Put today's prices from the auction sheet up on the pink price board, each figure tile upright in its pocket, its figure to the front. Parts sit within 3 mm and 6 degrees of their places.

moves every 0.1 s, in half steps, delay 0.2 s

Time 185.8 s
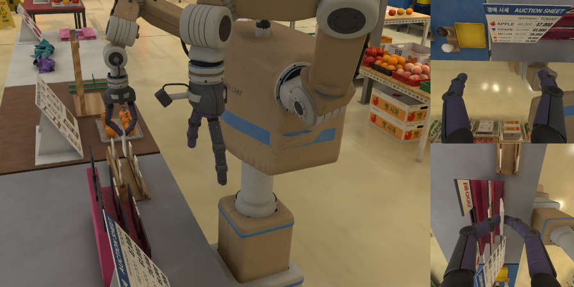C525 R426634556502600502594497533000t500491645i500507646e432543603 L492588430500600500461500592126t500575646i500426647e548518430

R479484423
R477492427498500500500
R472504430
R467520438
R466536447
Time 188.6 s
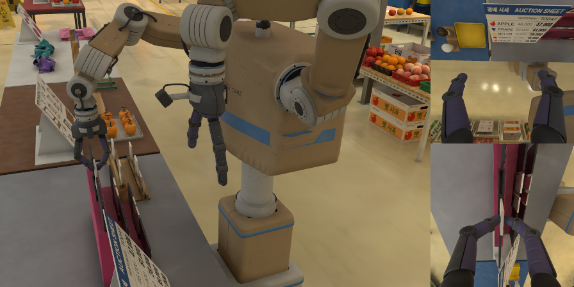C525 R413647525504600501594496533000t500491645i500507646e436557570 L493588430500600500461500592126t500575646i500426647e548518430

R503508504
R501508504
R501510504
R502510502
R504510502
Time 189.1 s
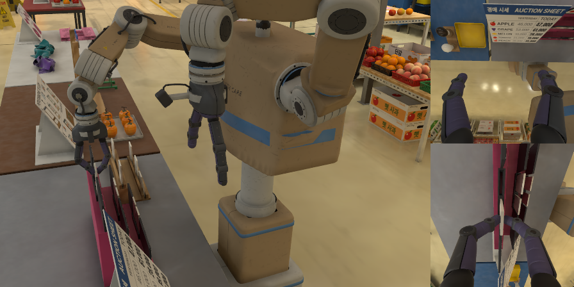C525 R413650525504600501594496533000t500491645i500507646e435559570 L493588430500600500461500592126t500575646i500426647e548518430

R501506504
R501502504
hold
hold
Rt500508496i500489495
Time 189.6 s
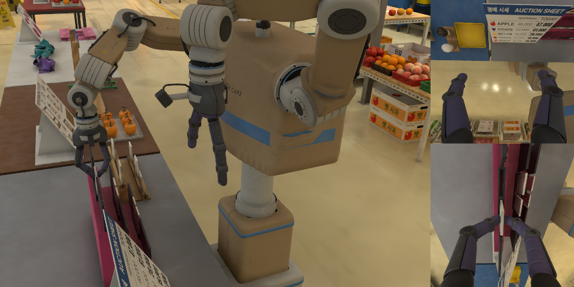C525 R413652525504600501594496533000t500491645i500507646e435560570 L493588429500600500461500592126t500575646i500426647e548518430

R503500504t500503499i500496499
Rt500499500i500501500
R503498504t500497500i500503500
R505494505t500495500i500504500
R507488505t500489500i500512500
R507472505t500492500i500510500
R507456509t500495501
R509452529
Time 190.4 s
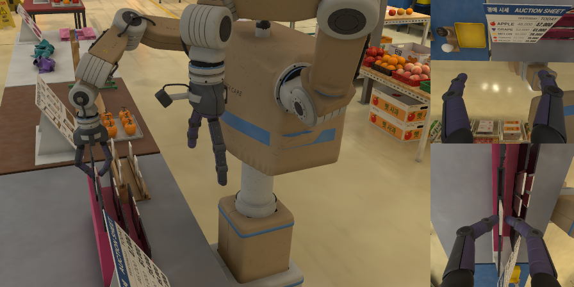C525 R414650526504600501594496533020t500480645i500517646e435559571 L492588429500600500461500592126t500575646i500426647e548518430

R508456553
R507472575
R503486587500500500500
R499498591
R497504590
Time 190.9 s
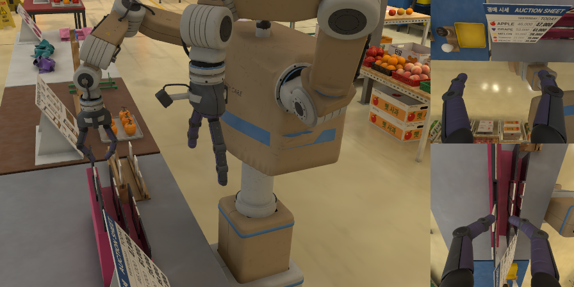C525 R415641539503600501594497533024t500479646i500520646e431551587 L493588430500600500461500592126t500575646i500426647e548518430

R495510590500500500500
R495512592
R495516594
R493520594
R490524600
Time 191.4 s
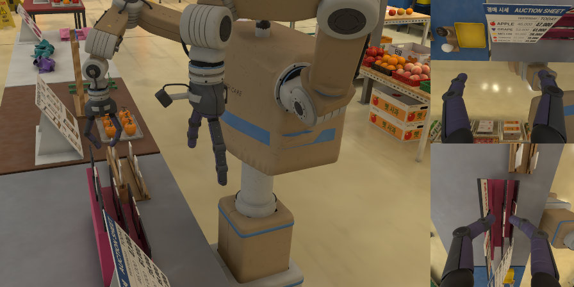C525 R413644562502600500594498533024t500479646i500520646e429552608 L492588430500600500461500592126t500575646i500426647e548518430

R490526601500500502500e511512574
R490528601e515522578
R487530603e517536579
R485534607
R483536605
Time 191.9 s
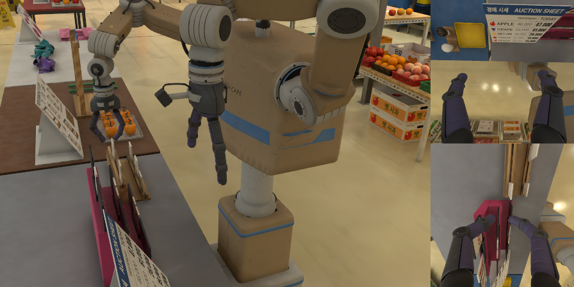C525 R410652588502600500594498533024t500479646i500520646e432558630 L492588430500600500461500592126t500575646i500426647e548518430

R485538603502500502500e526538564
R484538601e527542558
R483542603e526544550
R482542599500500502500e525538541
R480546600e520538531
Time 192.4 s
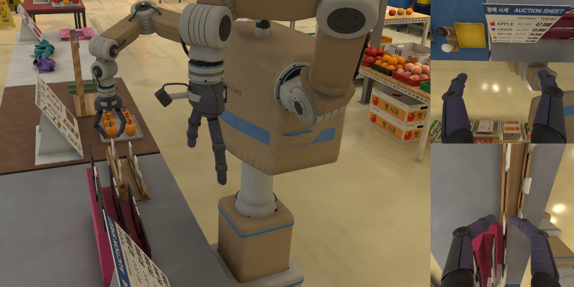C525 R405663615502600500594498533024t500479646i500520646e439568647 L492588430500600500461500592126t500575646i500426647e548518430

R481548592
R484548569
R489548543501498504500e500532498
R496542518
R501534506
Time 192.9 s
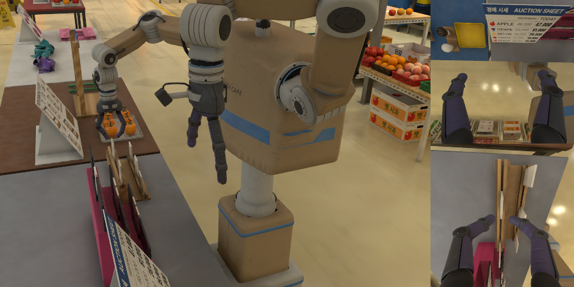C525 R400676635501600500594499534024t500479646i500520646e442576651 L492588430500600500461500592126t500575646i500426647e548518430

R502516498
hold
hold
hold
hold
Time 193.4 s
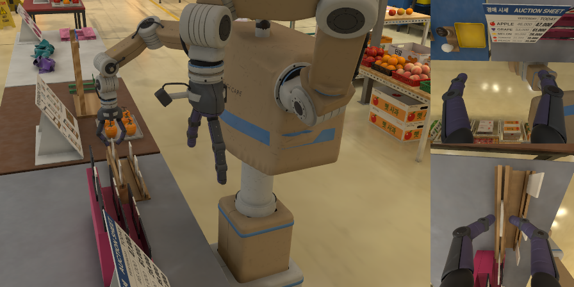C525 R399681636500600500594500534024t500479646i500520646e442579651 L492588430500600500461500592126t500575646i500426647e548518430

hold
R502496496
R503496494
R505496495
R504496497
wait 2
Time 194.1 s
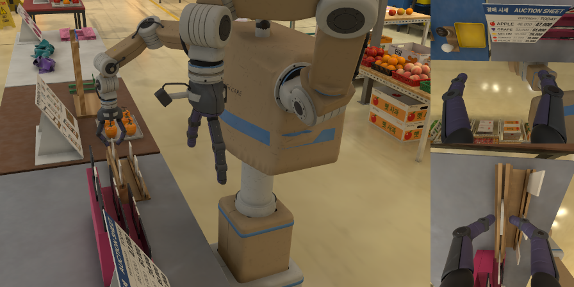C525 R400681635500600500594500534024t500479646i500520646e442579651 L492588430500600500461500592126t500575646i500426647e548518430

Rt500505500i500496500
hold
Rt500506500i500496500
Rt500505500i500496500
Rt500505500i500496500
Rt500505500i500496500
Rt500505500i500496500
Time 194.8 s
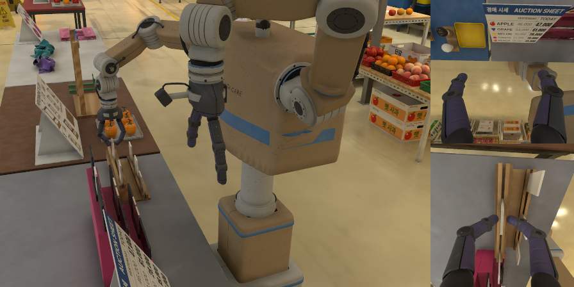C525 R400681635500600500594500534012t500487646i500515646e442579650 L492588430500600500461500592126t500575646i500426647e548518430

Rt500505500i500496500
Rt500505500i500496500
Rt500502499i500497499
Rt500505497i500491496
Rt500509495i500485493
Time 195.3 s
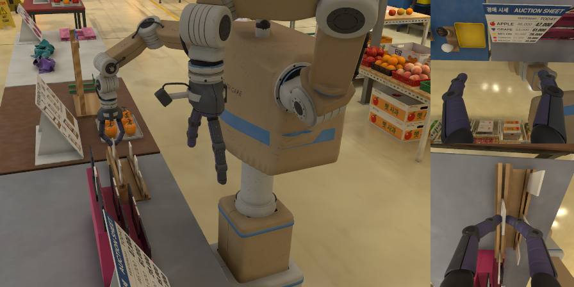C525 R400681635500600500594500534002t500493647i500512647e442579650 L492588430500600500461500592126t500575646i500426647e548518430

R502484498t500510495i500484493
R502464498t500511495
R505446489
R514432467
R521430442t500510495
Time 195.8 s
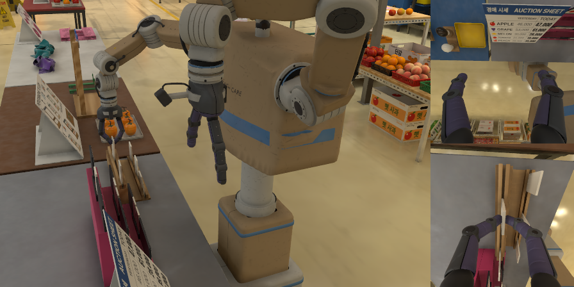C525 R400675635500600500594500534000t500494646i500510646e443577652 L492588430500600500461500592126t500575646i500426647e548518430

R526436421500502498500
R528446407
R529450399
R529454397e464466447
R527458398500500496500e461458439
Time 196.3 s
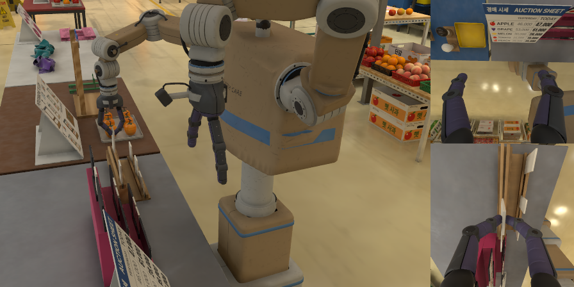C525 R405660615500600500594500533000t500494646i500510646e441571649 L492588430500600500461500592126t500575646i500426647e548518430

R527458396e462454431
R527462398e467462427
R523462396e470460420
R521464398e474460416
R518466403e478468415
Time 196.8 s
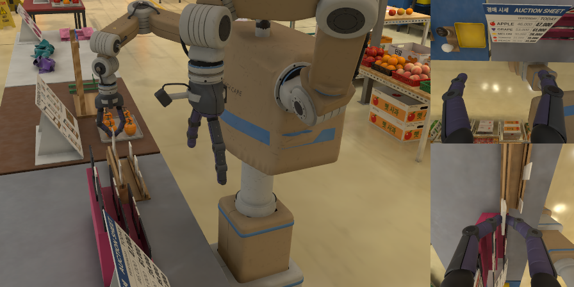C525 R411651588501600501594499533000t500494646i500510646e432560632 L492588430500600500461500592126t500575646i500426647e548518430

R518468405500500498500
R513472407
R509474406498498498500e495474409
R506476414e503472412
R502476416500500498500
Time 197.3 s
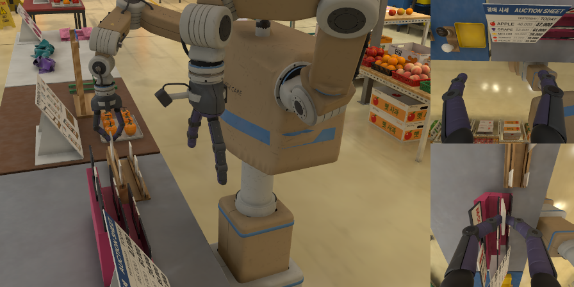C525 R415643563502600501594497533000t500494646i500510646e429553610 L492588430500600500461500592126t500575646i500426647e548518430

R496482419
R485488424
R476498437498500500500
R469506454
R473516475
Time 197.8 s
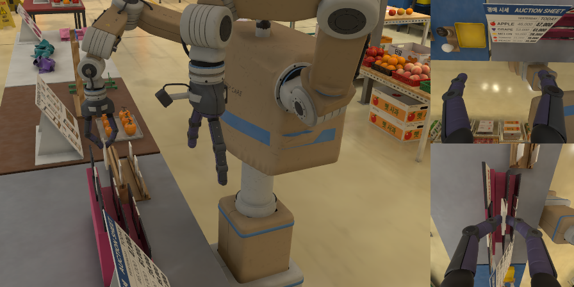C525 R412640543504600502594496533000t500494646i500510646e431551589 L492588429500600500461500592126t500575646i500426647e548518430

R485524492
R494520499
R500510504
hold
hold
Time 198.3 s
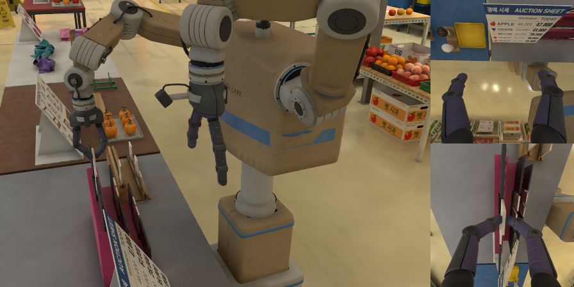C525 R408645539504600501594496533000t500494646i500510646e431555583 L492588430500600500461500592126t500575646i500426647e548518430

hold
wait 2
R501498506
hold
R503498506
hold
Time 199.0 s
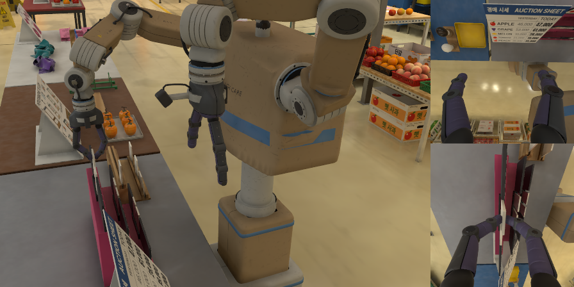C525 R408645539504600501594496533000t500494646i500510646e431555584 L493588430500600500461500592126t500575646i500426647e548518430

hold
R502498502
R500500502
R500504502
R500506502
R502508502
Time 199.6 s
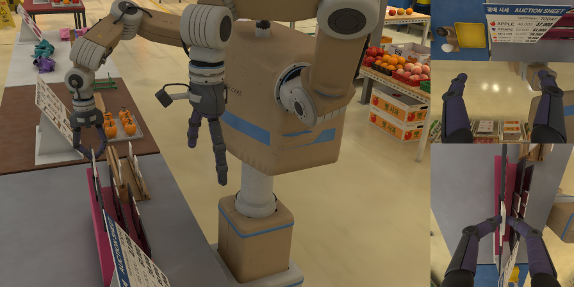C525 R408645539504600501594496533000t500494646i500510646e431556584 L493588430500600500461500592126t500575646i500426647e548518430

R502510502
R501510504
R501510504i500484493
R503508504
R504508502
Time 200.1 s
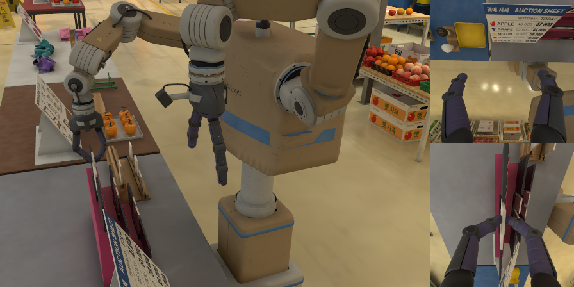C525 R407648539504600501594496533000t500494646i500510646e430558583 L493588430500600500461500592126t500575646i500426647e548518430

R502508502
R502510502
R502510502
R502506502
hold
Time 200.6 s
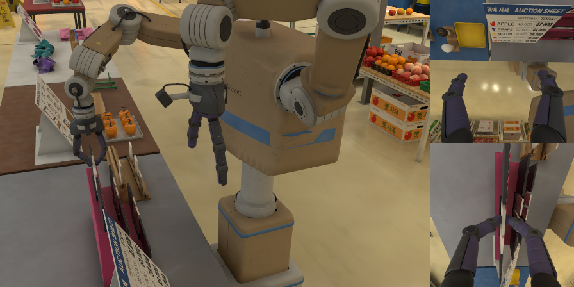C525 R407652539504600501594496533000t500494646i500510646e430560583 L493588430500600500461500592126t500575646i500426647e548518430

R503498504
hold
hold
Rt500508496i500485493
R502500502t500504498i500493497
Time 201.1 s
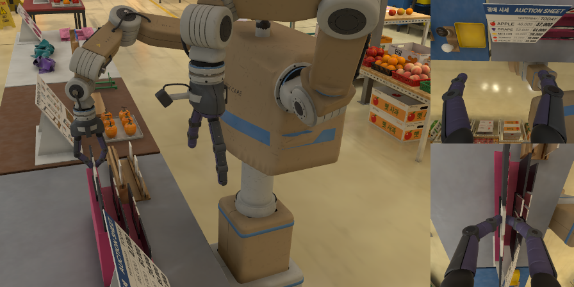C525 R408652539504600501594496533000t500494646i500510646e430560583 L493588430500600500461500592126t500575646i500426647e548518430

Rt500499500i500501500
R505498505t500498500i500503500
R507494505t500496500i500504500
R507488505t500487500i500511500
R505474505i500509500
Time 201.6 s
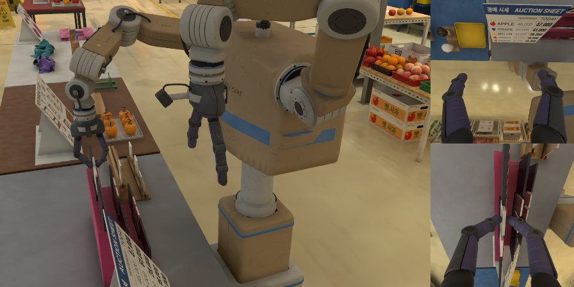C525 R408652539504600501594496533005t500491646i500513646e430560583 L492588430500600500461500592126t500575646i500426647e548518430

R503460504t500492500i500505500
R507442511
R512434520
R521442545
R530460568
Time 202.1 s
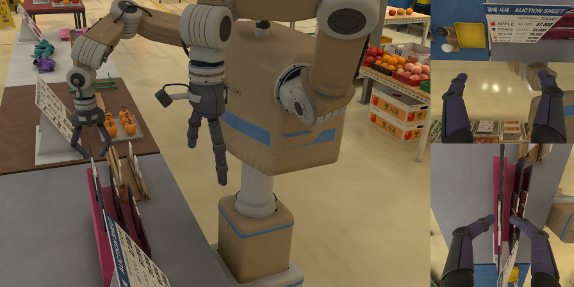C525 R409641541503600501594497533024t500479646i500520646e431553587 L493588429500600500461500592126t500575646i500426647e548518430

R538478587e498478586
R539492593e501486589
R538500587
R533504577
R523502555
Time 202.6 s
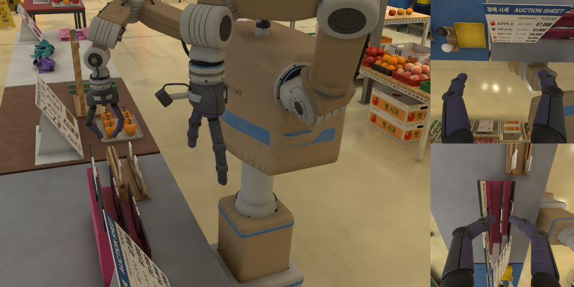C525 R418636563503600501594497533024t500479646i500520646e431548609 L493588430500600500461500592126t500575646i500426647e548518430

R516502536
R510500519
hold
R504498502
hold
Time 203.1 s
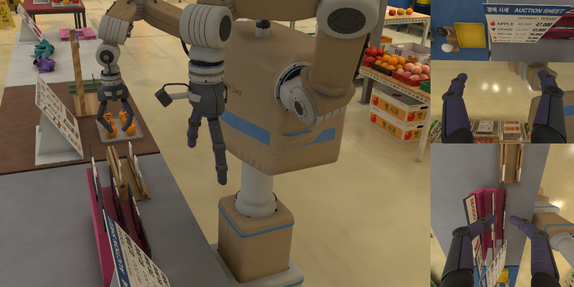C525 R421636569503600501594497533024t500479646i500520646e432548618 L492588430500600500461500592126t500575646i500426647e548518430

hold
hold
hold
hold
hold
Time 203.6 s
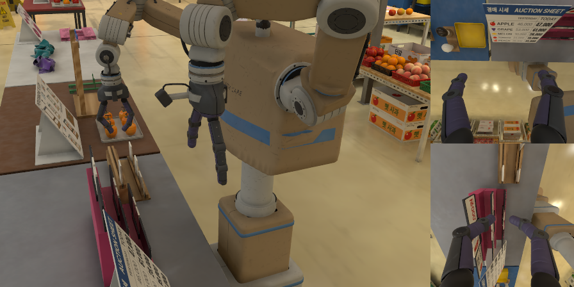C525 R421636569504600501594496533024t500479646i500520646e431548618 L492588430500600500461500592126t500575646i500426647e548518430

hold
hold
hold
hold
hold
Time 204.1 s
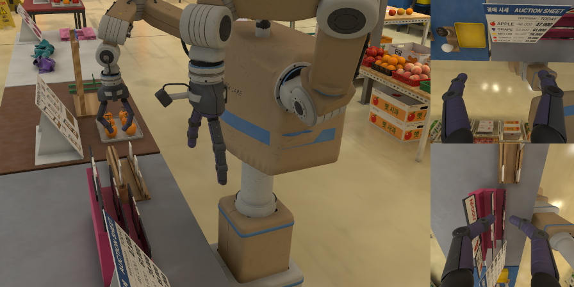C525 R421637569504600501594496533024t500479646i500520646e431548618 L492588430500600500461500592126t500575646i500426647e548518430

done
